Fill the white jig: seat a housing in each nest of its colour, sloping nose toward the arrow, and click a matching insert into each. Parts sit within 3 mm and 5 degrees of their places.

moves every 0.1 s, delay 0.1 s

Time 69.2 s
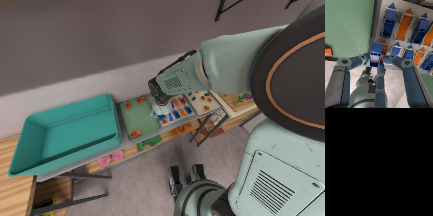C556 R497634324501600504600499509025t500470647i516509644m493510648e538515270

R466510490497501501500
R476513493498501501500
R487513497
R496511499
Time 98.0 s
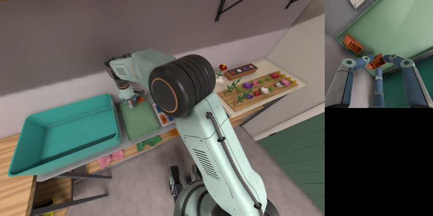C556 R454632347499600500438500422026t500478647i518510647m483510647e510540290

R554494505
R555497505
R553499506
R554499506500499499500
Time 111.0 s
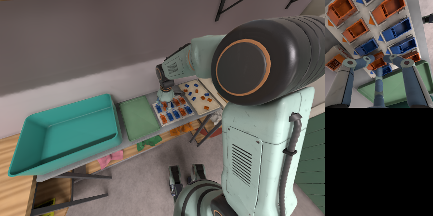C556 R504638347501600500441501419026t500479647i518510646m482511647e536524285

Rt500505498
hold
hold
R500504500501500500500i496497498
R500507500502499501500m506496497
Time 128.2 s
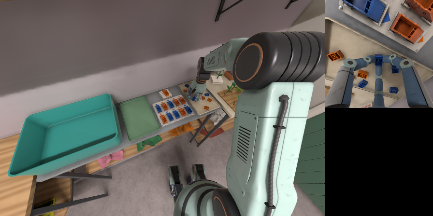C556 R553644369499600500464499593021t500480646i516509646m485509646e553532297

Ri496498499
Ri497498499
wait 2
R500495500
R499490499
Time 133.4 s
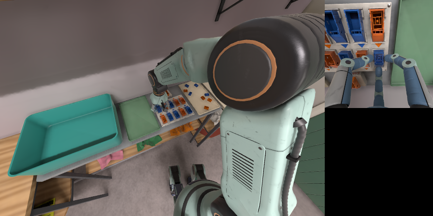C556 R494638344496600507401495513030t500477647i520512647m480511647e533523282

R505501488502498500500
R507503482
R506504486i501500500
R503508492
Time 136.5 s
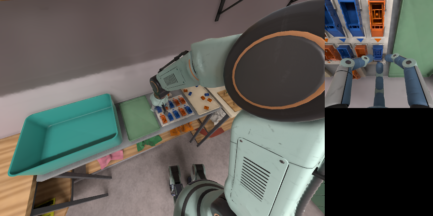C556 R492636346489597523401487510021t500476647i521512647m494505643e536519277

Rm491504502
hold
hold
hold
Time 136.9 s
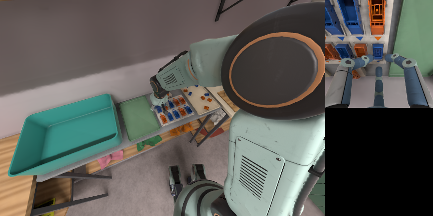C556 R492636346489597523401486510031t500476647i521512647m480512646e536520277

R501504500i499499500
R502506499501501500500
R501506500t500504498i495497498m504497498
R500503500t500503500i498499500m502499500
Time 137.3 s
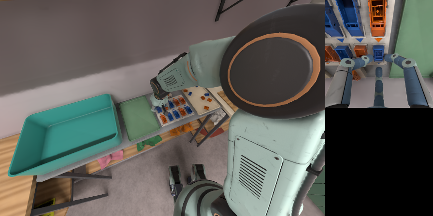C556 R493638346489596524401486510031t500477647i520512647m480512646e536520278

Rt500503499i497498499m503498499
Rt500503499i496498499m504498499
Rt500503499i495497498m504497498
Rm503498499
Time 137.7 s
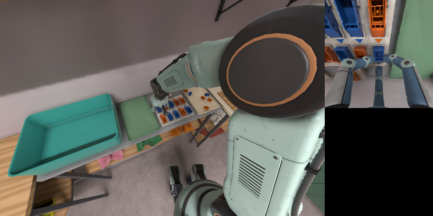C556 R493639346489596524401486510021t500481645i516510645m485509645e535520278

Rt500502500
Rm501499500
Rt500503499
Ri497498499m501499500
hold
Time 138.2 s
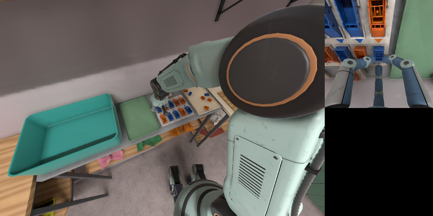C556 R493639346489596524401486510019t500482646i515509645m486508644e535520278

Rm501500500
R500500501498500499500i497497499
R500499501496500498500
R499499503491500496500
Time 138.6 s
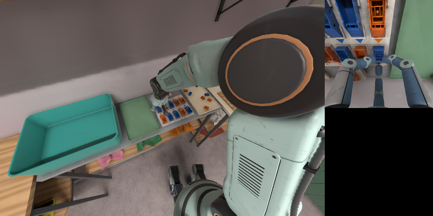C556 R493638346491597521401488511017t500482645i515509645m487507644e535521279

R499499504487500494500t500501500i498498499m499500500
R499499505484500493500
R498498504485500494500
R499499502490500496500
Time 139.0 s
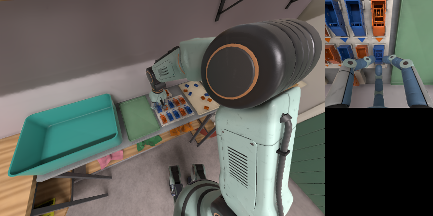C556 R492638347499600503401499512018t500482646i515509645m487507644e532525284

hold
hold
hold
hold
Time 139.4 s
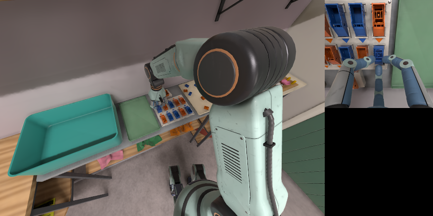C556 R492638347501600497401502512018t500482646i515509645m486507644e530528288

R499501500
R499502500500499500500
R499503500499499500500
R500503501498500500500
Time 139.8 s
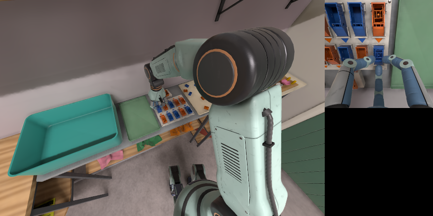C556 R492638347501600497401502511018t500482646i515509645m486507644e530528288

R500502501495500498500
R500501501491500496500
R499502501491500496500
R500502501492500497500
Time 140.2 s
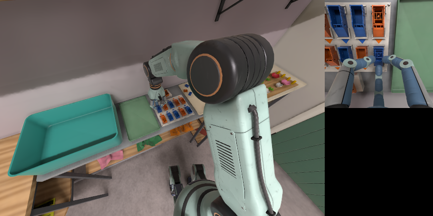C556 R492639347506599486401507510018t500482646i514509645m486507644e527533292

R500502500494500498500
R500502501496500498500
R500502501498500499500
R500502500
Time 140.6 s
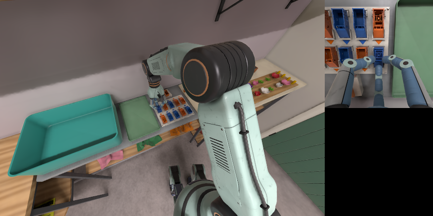C556 R492639347508598480401511510018t500482646i515509645m486507644e526536295

hold
Rt500502499i498498499m501500500
Rt500503499i498497499
Rm502499500
R500500500
Ri497497499
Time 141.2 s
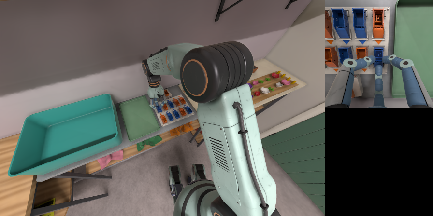C556 R492639347508597479401510510017t500482646i514509645m488507644e526537295

hold
hold
hold
Rt500501500i499499500
R500501500t500499500i501500500m499500500
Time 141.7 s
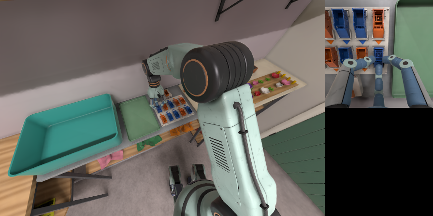C556 R492639347508598479401510510016t500482646i514509645m488507644e526536295

Rt500497500i503501500m497502500
Rt500496500i504502500m496502500
Ri503502500
Rm496502501
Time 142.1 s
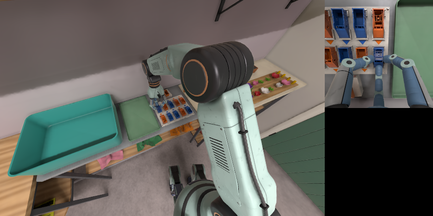C556 R492639347508598479401510510022t500479646i517510645m486508644e526537295

Rt500499501i502501501m496503502
Rt500498501i502501501m496503502
Rm497502501
Rt500499500m498501501
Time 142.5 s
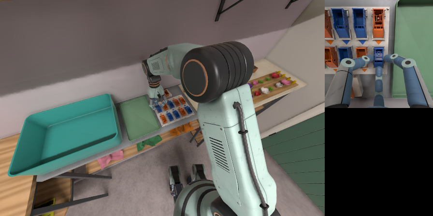C556 R492639347508598480401510510029t500477647i520512646m481511646e526537295

R501498499503500501500i501500500
R501496498506500502500m499501500
R502496496509500504500
R502498495511500505500
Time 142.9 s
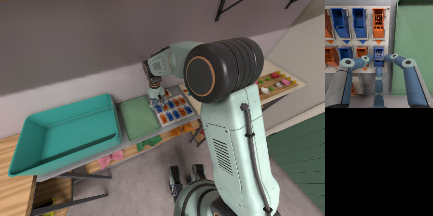C556 R492638347505599488401506511031t500476647i520512646m480512646e528532291

R502499496510500504500
R501499497507500502500
R500499499503500501500
hold
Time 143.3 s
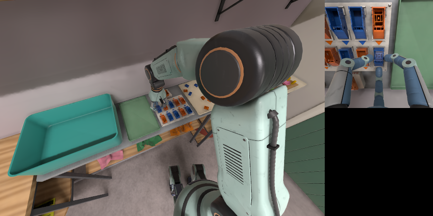C556 R493638346501600498401501511031t500476647i520512646m480512646e531527286

hold
hold
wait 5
R500500499507500503500
R500500499513500506500t500501500
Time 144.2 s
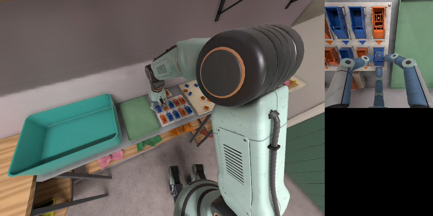C556 R493638346500600499401500511031t500476647i520512646m480512646e531527286

R501500497514500506500m500499500
R501502498513500505500
R500502499508500504500t500504499i495498499m504497499
R500502500t500502500i498499500m502499500
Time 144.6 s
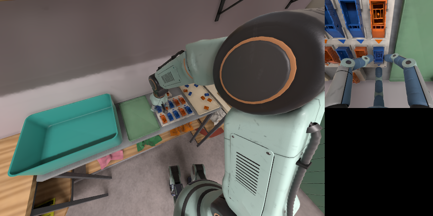C556 R493638346491598520401489510029t500478646i520511646m480511646e535521279

Rt500503499i496498499m503498499
Rt500499500i501500500m499501500
Ri497498501m503499501
hold
hold
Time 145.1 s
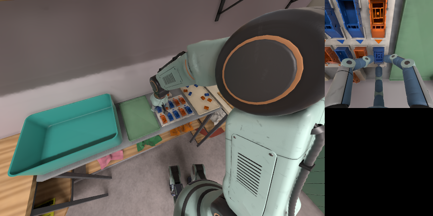C556 R493639346491598520401488510026t500479646i518510646m482510646e535521279

R500500500i501501500m504497500
Rm505497500
Rm505497500
Rm505497500
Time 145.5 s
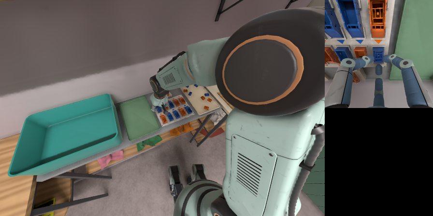C556 R493639346491598520401488510022t500479646i517510647m486508647e535521279

Rm505497500
Rm505497500
Rm505497500
Rt500501500i497498499m503498498
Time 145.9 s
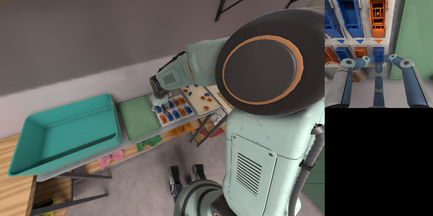C556 R493639346491598520401489510018t500479646i517510647m492505647e535521279

Rt500504499i493496497m506497496
hold
Rt500504499
Ri495497498
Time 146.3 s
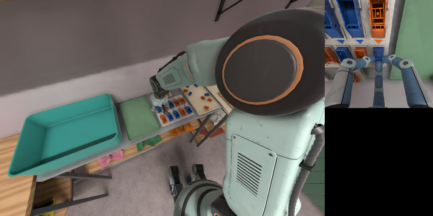C556 R493639346491598520401489510011t500480646i515509646m497502645e535521279

hold
hold
R499500502495500498500
R499500503490500496500
R499500504487500495500i496496498
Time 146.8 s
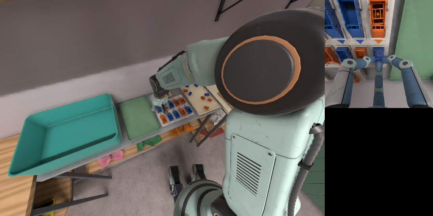C556 R493639346492598517401490511010t500481646i514509646m497502645e534522280

R499500504486500494500
R499500503486500494500t500502500i498497499m501499500
R499501503485500494500t500502499
R499501502487500495500
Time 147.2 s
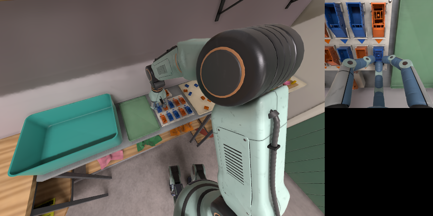C556 R492638347500600497401501511010t500481646i514509646m497502645e530528288

R499501502490500495500i497498499
R500502501493500497500
R500503501496500498500
R500502501498500499500
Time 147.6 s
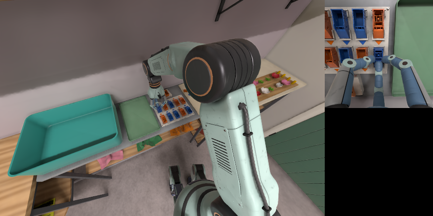C556 R492639347507598480401510510010t500481646i514509646m497501645e526536295

Rm502500499
hold
Rt500501500
hold
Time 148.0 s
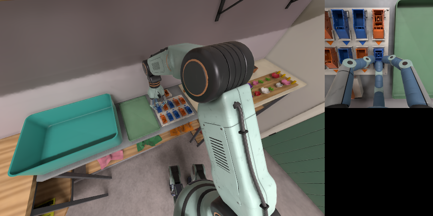C556 R492639347508597479401510510010t500481646i514509646m497502645e526537295

hold
Ri498499499m501500499
Rt500500499i499500500m500500501
Rt500498500i502501500m498501500
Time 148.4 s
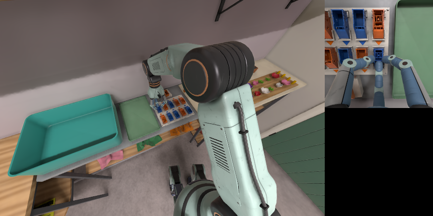C556 R492639347508597479401510510010t500481646i514509646m497502645e526536295

Rt500495500i504502500m496502500
Rt500493500i507504500m488507500
Rt500496500i507503500m484509501
Rt500500501i503501500m485508501
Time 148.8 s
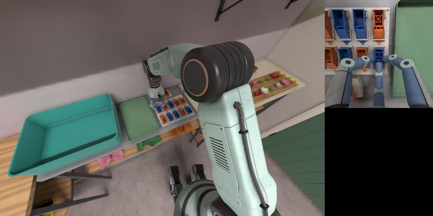C556 R492639347508597479401510510019t500476646i518511646m493504645e526536295

R500500500m486508502
R500499499502500501500m494503501
R501497498507500503500m499501501
R502496496511500505500
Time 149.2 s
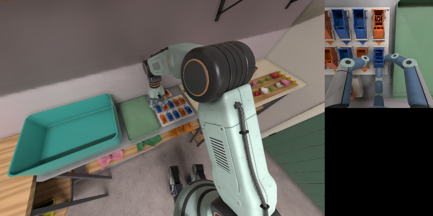C556 R492639347508598480401510510033t500476647i521512646m478513646e526536294

R502495494514500506500
R502497495511500504500
R501499497505500502500
hold
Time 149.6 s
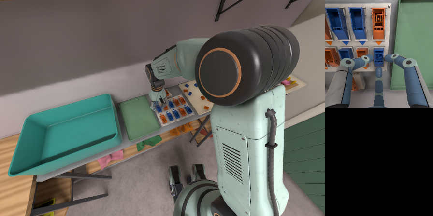C556 R493638346500600497401501511032t500476647i521512646m479512647e531527287

hold
hold
R500496499
R501494498501500500500
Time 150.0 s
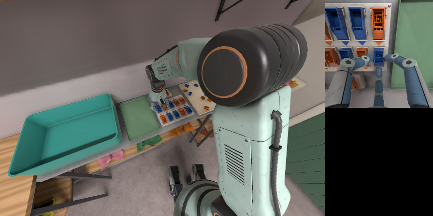C556 R493638345500600498401500511032t500476647i521512646m479512647e531527286

R503494492504500501500
R506496486506500503500
R507499483507500503500
R507503484507500502500
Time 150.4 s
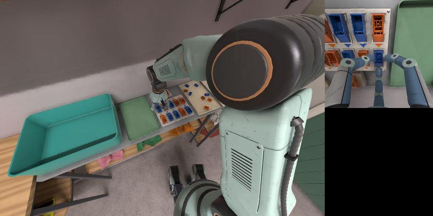C556 R495636342497600505401496511032t500476647i521512646m479512647e535521279

R504506489504500502500
R502507496
R500509500500500500500
R500510500
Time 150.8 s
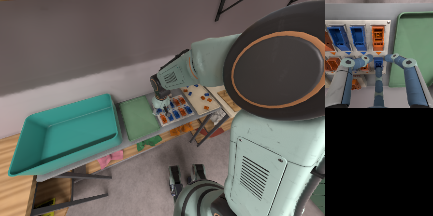C556 R496638338495599510401494511032t500476647i521512646m479512647e536519277

R500511500
R500512500
R501515499
R501518498
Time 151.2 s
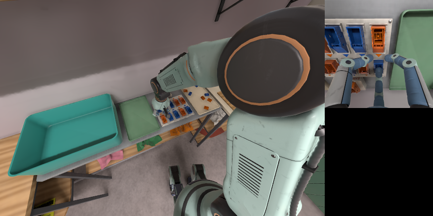C556 R496641339494599511401493511031t500476647i521512646m480512645e535521279

R501517497m498501504
Rm498501506
Rm497502507
Rm497502508
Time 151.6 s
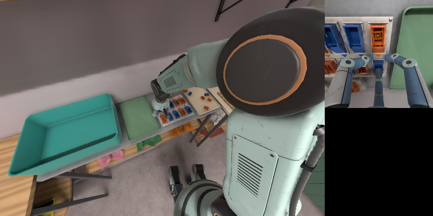C556 R496642339494599513401492511031t500476647i521512646m481511642e535521279

Rm496502509
R502509497m496503509
R502503497m495504509
R501498498m495503507
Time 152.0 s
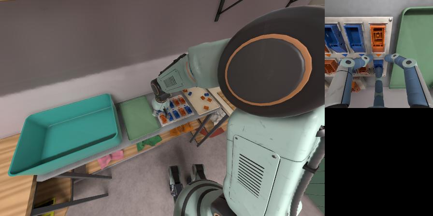C556 R496641339494599513401492511031t500476647i521512646m481511645e535520279

R501494499m494503504
R503492503498502499500m495503502
R508492507498504500500m500500498
R518494514498509500500m503498496
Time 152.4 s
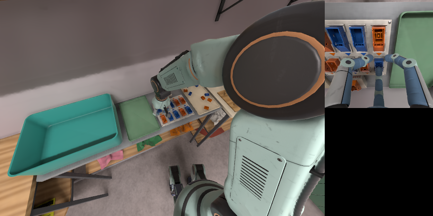C556 R497638339495599510401494513035t500476647i521512646m475514651e537519277

R527496522498514500500m503498496
R536498528497518501500
R541499532497520501500
R543499534497521500500
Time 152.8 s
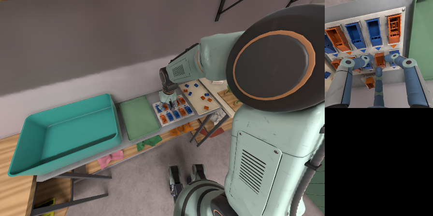C556 R510636349496600507406493535032t500476647i521512646m479512647e541522282

R543499534498521500500
R544500534498522499500
R543501534498522499500
R542501534498521499500
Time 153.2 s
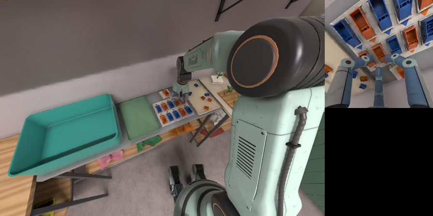C556 R526636362497600504420495560032t500476647i521512646m479512647e544526289

R540501532498520499500
R535502527498518499500
R528504522499514499500
R519504515500509499500
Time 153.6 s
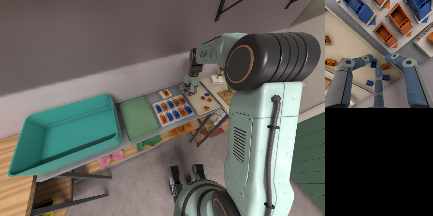C556 R543636376499600501441499581032t500476647i521512646m479512647e549534299

R510504508500505500500
R504503503500502500500
hold
hold
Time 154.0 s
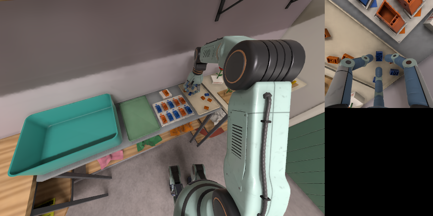C556 R548638380499600500449499586032t500476647i521512646m479512647e552538302

hold
hold
R499505500500501500500
R499510501500502499500
R499511501
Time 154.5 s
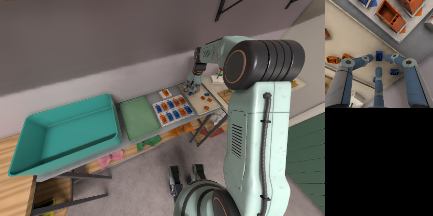C556 R548639380499600500449499586032t500476647i521512646m479512647e551538303

R499509500t500501499m502499499
R500507499t500505499i496497499m506497498
R500505500t500501500i499499501m502499500
R500503500t500503499i497498499m504498499
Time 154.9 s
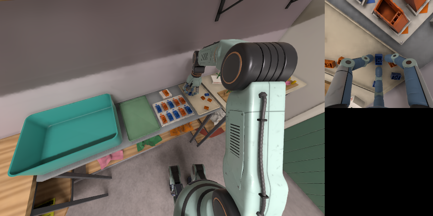C556 R548643381500600500450500587029t500478646i520512646m481511646e551540304

Rt500499501i500500501m498501501
Rt500504500i496498500m504498500
hold
Rt500505500i496497500
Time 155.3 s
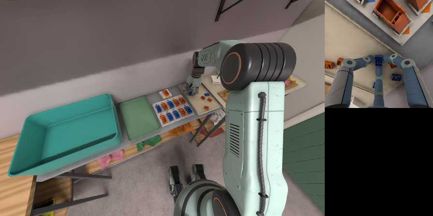C556 R548643381500600500450500587025t500480647i518511647m482510646e551540304

Rt500501500i499499500m501499500
Rt500503498i495497497m505497497
Rt500504498i494496497
Rt500505498i494496497m506496497
